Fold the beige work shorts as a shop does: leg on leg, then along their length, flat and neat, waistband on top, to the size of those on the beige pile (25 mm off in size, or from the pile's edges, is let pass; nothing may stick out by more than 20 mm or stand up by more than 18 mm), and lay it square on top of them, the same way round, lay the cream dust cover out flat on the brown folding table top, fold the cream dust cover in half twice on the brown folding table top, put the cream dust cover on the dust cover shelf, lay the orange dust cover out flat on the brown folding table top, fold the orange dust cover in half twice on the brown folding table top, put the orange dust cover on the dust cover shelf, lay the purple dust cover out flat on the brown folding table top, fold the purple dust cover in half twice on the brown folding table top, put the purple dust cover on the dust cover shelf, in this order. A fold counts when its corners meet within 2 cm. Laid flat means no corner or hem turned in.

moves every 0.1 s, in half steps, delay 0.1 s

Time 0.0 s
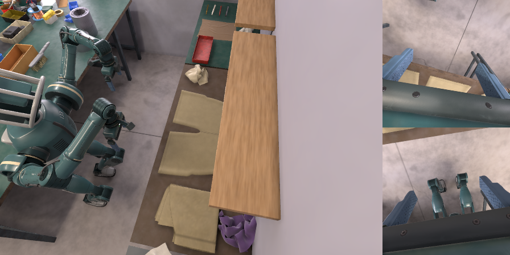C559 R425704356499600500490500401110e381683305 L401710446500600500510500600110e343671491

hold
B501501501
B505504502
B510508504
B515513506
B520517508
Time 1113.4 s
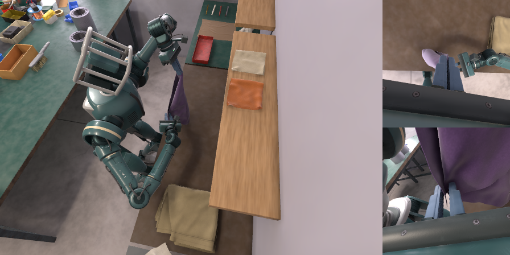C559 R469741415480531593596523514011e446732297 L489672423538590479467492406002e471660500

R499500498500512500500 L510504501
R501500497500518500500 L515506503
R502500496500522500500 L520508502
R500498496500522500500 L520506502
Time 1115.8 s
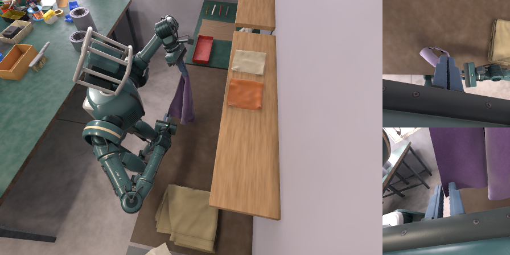C559 R469741414502531595597523490011e441726292 L496674424538590479467492406002e473662500

hold
hold
hold
hold
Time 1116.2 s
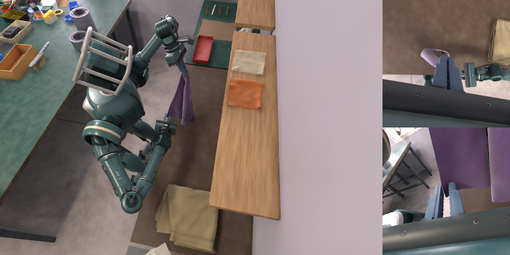C559 R469741414502531595597523490011e441726292 L496674424538590479467492406002e473662500

hold
hold
hold
hold
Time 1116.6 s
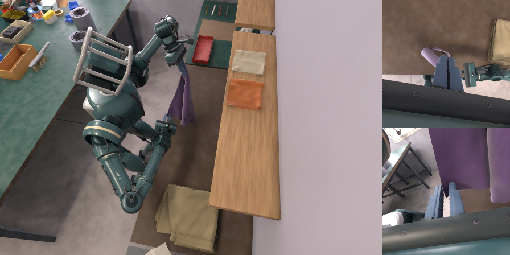C559 R469741414502531595597523490011e441726292 L496674424538590479467492406002e473662500

hold
hold
hold
hold
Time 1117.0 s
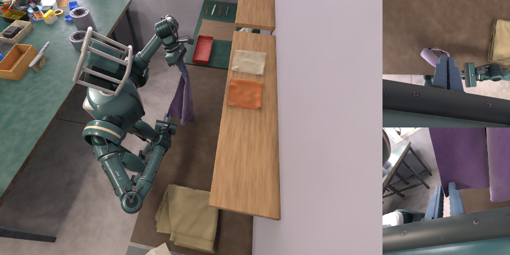C559 R469741414502531595597523490011e441726292 L496674424538590479467492406002e473662500

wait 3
R500500500500502500509 L498500504498496501500
R498500501 L495498507497492502500
R497500499500500500500 L490496510493486504500
R497500499 L486498512491482505500
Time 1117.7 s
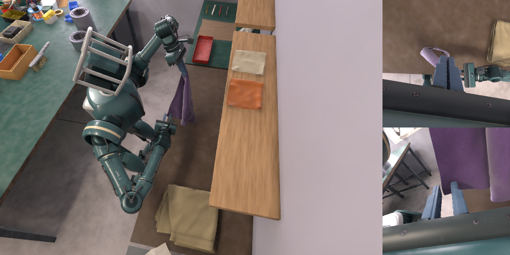C559 R469741414503531595597523490020e440726292 L495674425537590479473489404002e472662502

R496500500 L486498515494480506500
L486496515494480506500
L485496513491480505500
R498500501 L484496512491482505500e486494515
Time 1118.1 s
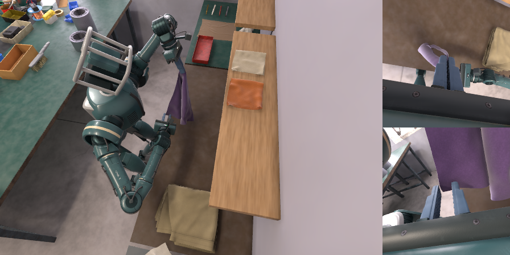C559 R468741414503531595597523490020e440726292 L492673428537591479486484402002e470662504

L484496509491482505500e484492512
L483498507493480504500
L483498507493480504500
L482496508491480505500
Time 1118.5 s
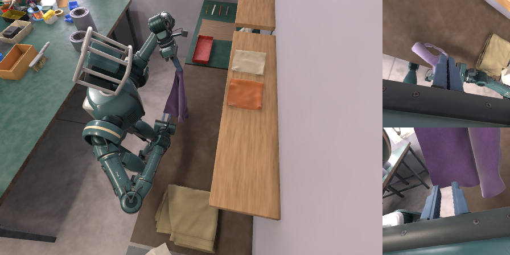C559 R468741414503531595597523490020e440726292 L488673430537590479501477403002e467661507

L482496508492480507500
L481498507492480507500
L484498505493482504500
L484498505495486503500
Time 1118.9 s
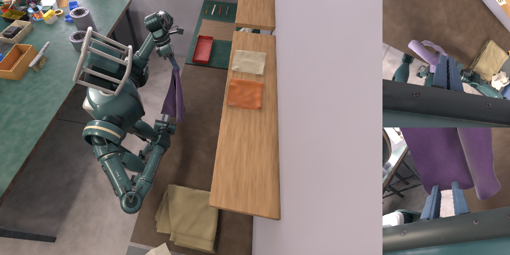C559 R468741414503531595597523490020e440726292 L484672431537591479517472406002e465660508

L488498503495490503500
L492498502497492502500
hold
hold
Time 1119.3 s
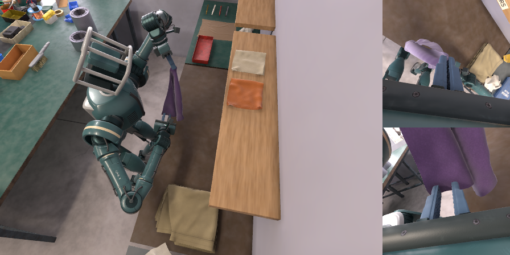C559 R468741414503531595597523490020e440726292 L482672432537591479524469408002e464660509

hold
hold
hold
hold
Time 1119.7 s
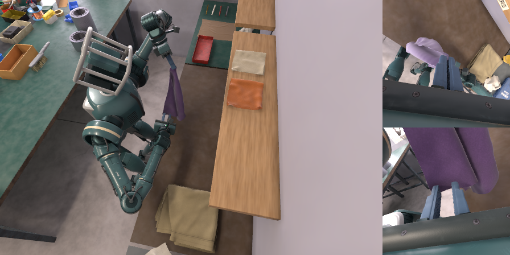C559 R468741414503531595597523490020e440726292 L482672432537591479524469408002e464660509

hold
hold
hold
hold
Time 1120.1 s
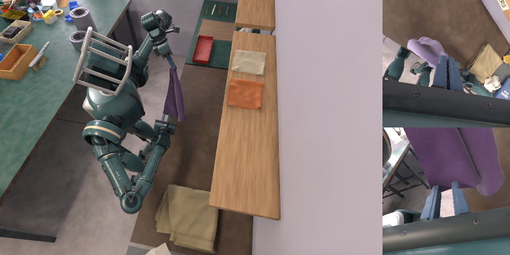C559 R468741414503531595597523490020e440726292 L482672432537591479524469408002e464660509

hold
hold
hold
hold
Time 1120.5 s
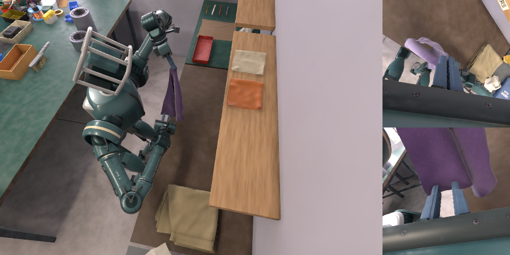C559 R468741414503531595597523490020e440726292 L482672432537591479524469408002e464660509

hold
hold
hold
hold
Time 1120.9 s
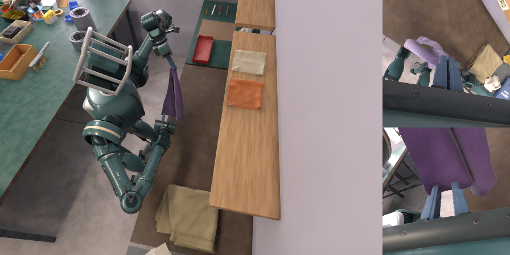C559 R468741414503531595597523490020e440726292 L482672432537591479524469408002e464660509

hold
hold
hold
hold
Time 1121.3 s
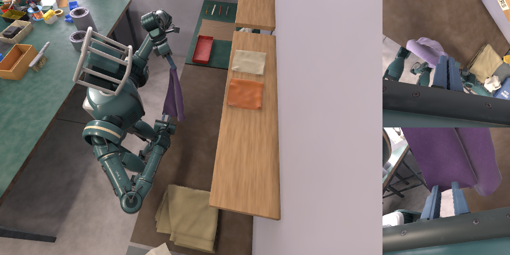C559 R468741414503531595597523490020e440726292 L482672432537591479524469408002e464660509

hold
hold
hold
hold
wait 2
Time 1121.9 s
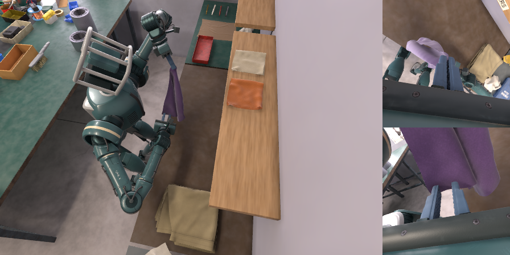C559 R468741414503531595597523490020e440726292 L482672432537591479524469408002e464660509

hold
hold
hold
hold
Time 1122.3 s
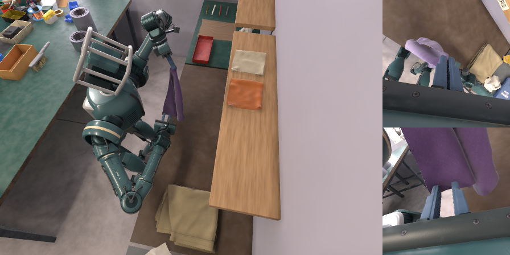C559 R468741414503531595597523490020e440726292 L482672432537591479524469408002e464660509

hold
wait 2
R498500501500494500496
R499500503500488500500
R500500504500484500496
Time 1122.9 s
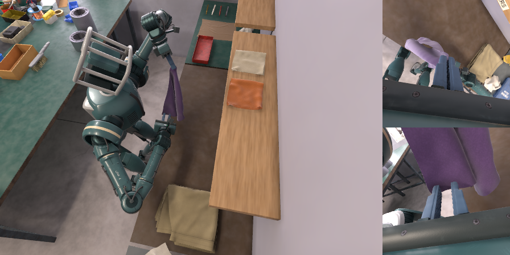C559 R468741415499531595597523494016e441728292 L482672432537591479524469408002e464660509

R499500505500478500496e518516515
R497500506500476500496
R497500506500476500500
R498500504500476500500
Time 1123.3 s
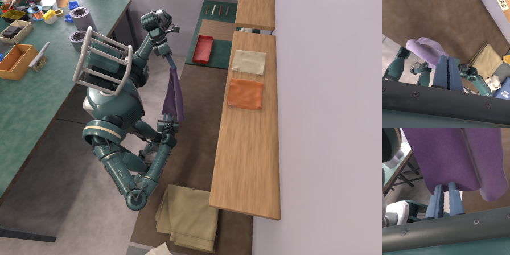C559 R467741416482531594597523511010e445731297 L482672432537591479524469408002e464659509

R498500504500476500500
R498500504500476500500
R498500504500476500500
R499500505500478500500
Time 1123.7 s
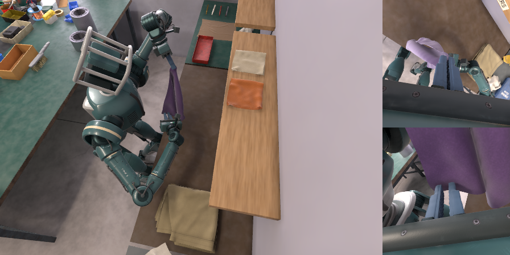C559 R467741416465531589593523528010e451734302 L482672432537591479524469408002e464659509

R498500504500480500500
R499500503500486500500
R498500501500490500500
hold
